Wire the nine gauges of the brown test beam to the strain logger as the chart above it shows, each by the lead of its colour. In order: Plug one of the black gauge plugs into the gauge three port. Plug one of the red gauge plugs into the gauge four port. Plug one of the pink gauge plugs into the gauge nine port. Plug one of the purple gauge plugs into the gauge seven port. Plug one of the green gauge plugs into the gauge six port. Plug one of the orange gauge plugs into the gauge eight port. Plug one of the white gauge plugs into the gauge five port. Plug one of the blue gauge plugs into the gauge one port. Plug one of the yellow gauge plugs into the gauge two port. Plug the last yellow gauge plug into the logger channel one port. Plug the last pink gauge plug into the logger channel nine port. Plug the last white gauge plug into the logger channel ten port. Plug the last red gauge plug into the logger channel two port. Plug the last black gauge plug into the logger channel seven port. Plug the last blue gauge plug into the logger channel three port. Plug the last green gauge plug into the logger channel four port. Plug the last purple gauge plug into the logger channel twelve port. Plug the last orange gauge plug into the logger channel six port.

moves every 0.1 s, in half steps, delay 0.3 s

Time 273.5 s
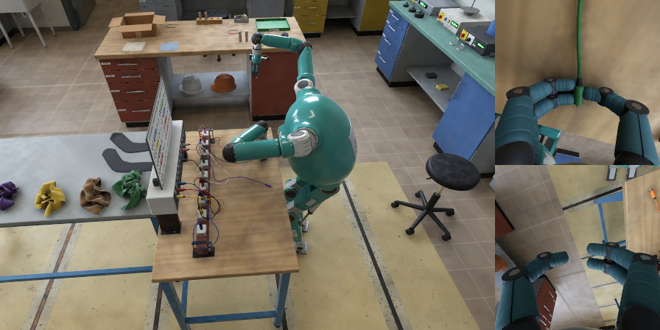C545 R515758718500600499481499402024t500479630i512520630m488520630e588714716 L518826592500600500457500590008t500513628i512489629m488489629e480758529

hold
L498478500
L496452499
L493418495
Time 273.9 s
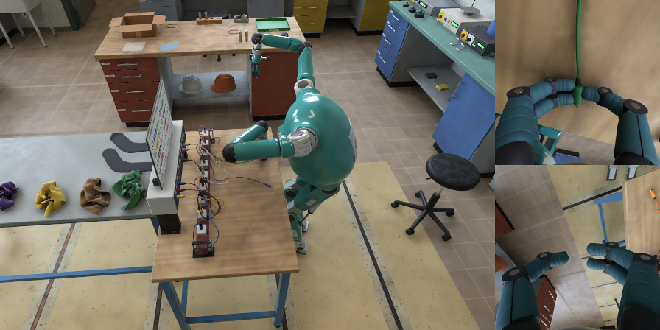C545 R515758718500600499481499402024t500479630i512520630m488520630e588714716 L518826592500600500457500590007t500513628i512489629m488489629e480758529

L486394486
L477388479502500500500
L469390472504500503500
L463396463506494503500
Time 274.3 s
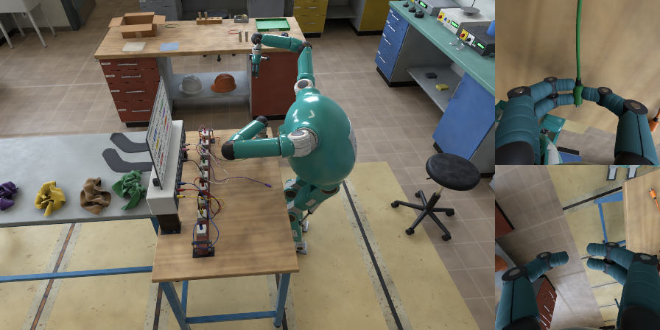C545 R515758718500600499481499402024t500479630i512520630m488520630e588714716 L517812591500600500457499590007t500513628i512489630m488489630e478747527

L455402456506484503500
L454418453506466503500
L452432453505448505500
L452446453503442504500
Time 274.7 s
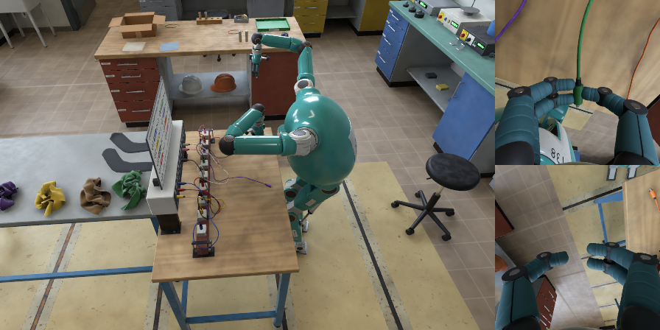C545 R515758718500600499481499402024t500479630i512520630m488520630e588714716 L510788584498600504454495589007t500513628i512489630m488489630e479732513

L454458453503440504500e526466441
L452464451501440504500e528468443
L450468451501440504500e529472449
L448474449501440506500
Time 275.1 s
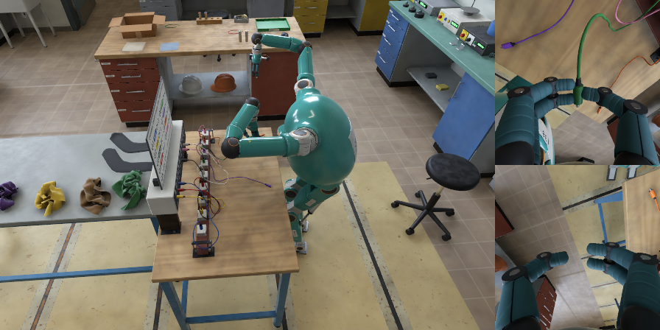C545 R515758718500600499481499402024t500479630i512520630m488520630e588714716 L499774574492599507424490565007t500513628i512489630m488489630e484724497

L449478447501440506500i500516490m500515491
L445480444499440506500
L445482444499440506500
L443486442499440506500
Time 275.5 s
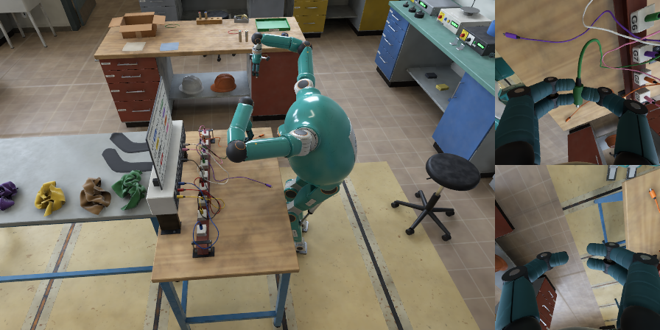C545 R515758718500600499481499402024t500479630i512520630m488520630e588714716 L489768564487599504405486529007t500513628i512489630m488489630e489720488

L439488439497440506500
L436490435497442506500
L432492432497440506500
L433494430497440504500
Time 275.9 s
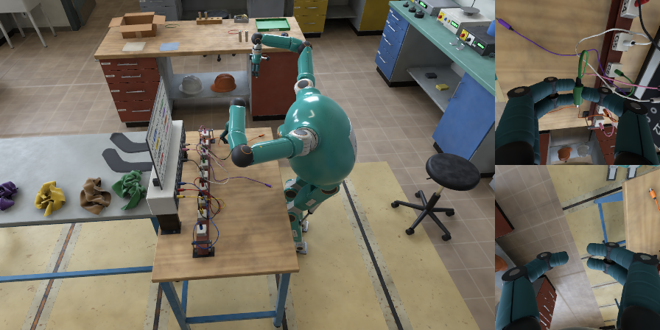C545 R515758718500600499481499402024t500479630i512520630m488520630e588714716 L475764549482598496404482478007t500513628i512489630m488489630e495718479

L432498432496442503500e510498489
L432502434495442505500
L434502437495440505500
L436506439496440503500
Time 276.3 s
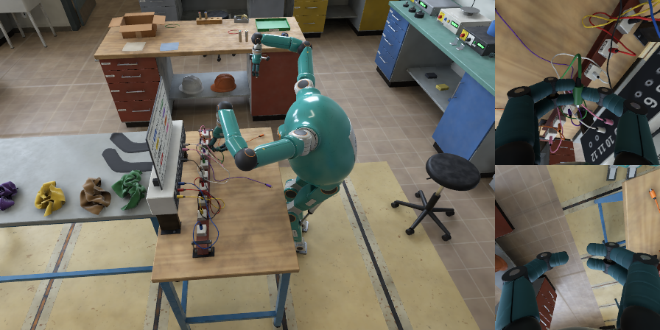C545 R515758718500600499481499402024t500479630i512520630m488520630e588714716 L460762534484598486425479438007t500513628i512489630m488489630e498718475

L437512441494442503500
L437520443494440503500
L436526447496442501500
L441536456496452501500
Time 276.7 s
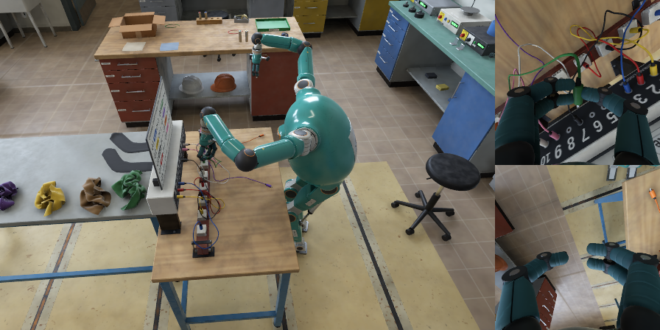C545 R515758718500600499481499402024t500479630i512520630m488520630e588714716 L446763520491597477460475412007t500513628i512489630m488489630e496720477

L446546463496464501500
L459548476498480502500e483518520
L474544486t500484490i500516489e490512511
L486526496
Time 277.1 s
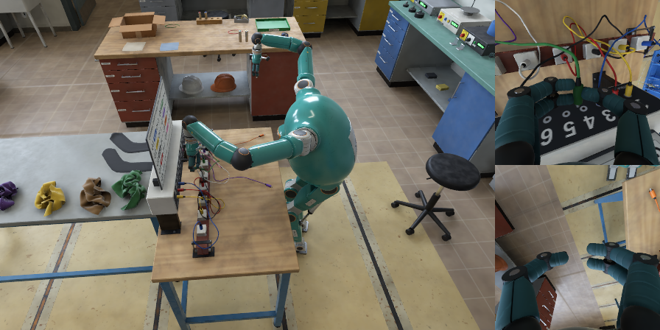C545 R515758718500600499481499402024t500479630i512520630m488520630e588714716 L433770509501596472498472404007t500513628i512489630m488489630e491724483

hold
hold
hold
hold
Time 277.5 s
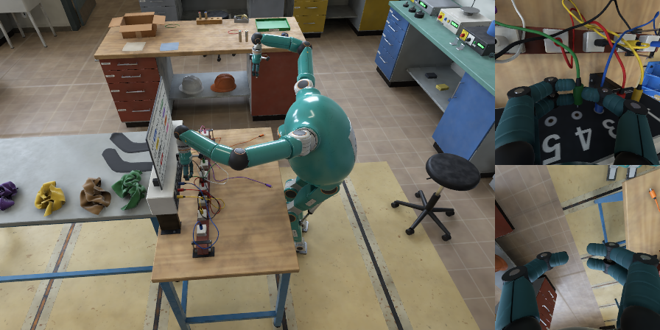C545 R515758718500600499481499402024t500479630i512520630m488520630e588714716 L428777506503596472504472404007t500513628i512489629m488489629e490726484

hold
L492500499500500502500
L486500498499502504500
L484500498500502502500
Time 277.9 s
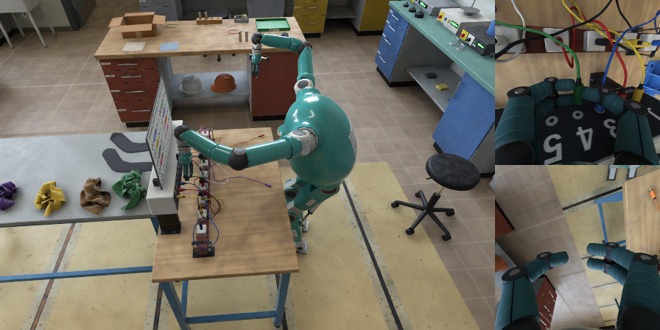C545 R515758718500600499481499402024t500479630i512520630m488520630e588714716 L428777506502596472504472404007t500514629i512489629m488490629e490726484

L484500498
L486500500
L490500501
L490500499
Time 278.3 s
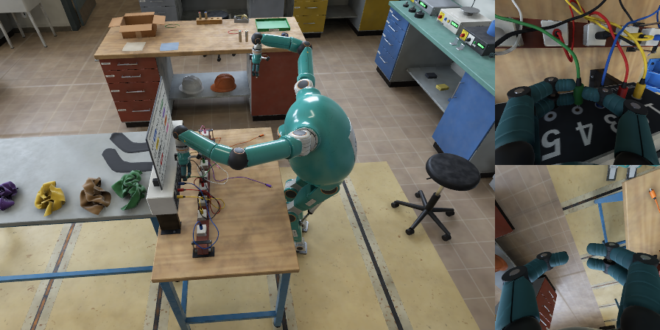C545 R515758718500600499481499402024t500479630i512520630m488520630e588714716 L424777506501596472503472404007t500514629i512489629m488490629e489727486

L490500499t500482488i500515491
L492500499
hold
hold
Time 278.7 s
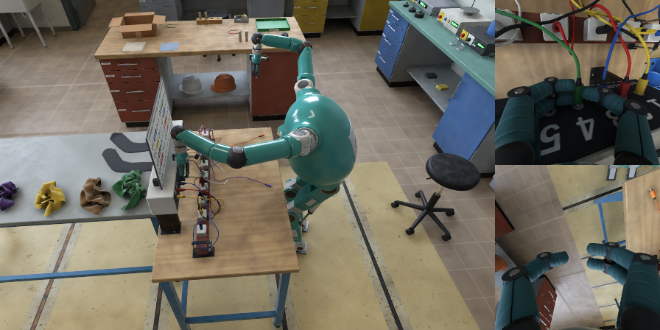C545 R516758718500600499481499402024t500479630i512520630m488520630e588714716 L423777506501596471503471404007t500514629i512489629m488490629e487727488

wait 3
L494500499
L490502499500500502500
L490502499499500504500
L488502498
L488500496500502500500
